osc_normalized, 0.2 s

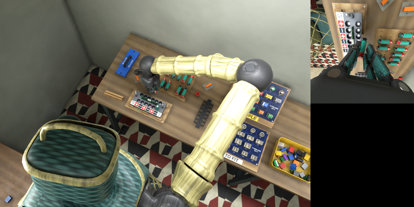R 604 31 946, -3 -9 -100, 94 -35 1, 17. Base. Camera 64 -168 2269, 33 11 -94, 34 -94 1

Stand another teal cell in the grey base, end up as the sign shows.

[-0.083, 0.006, 0.029, -0.128, 0.040, 0.193, 1.00, 0.000, 0.000, 0.000]
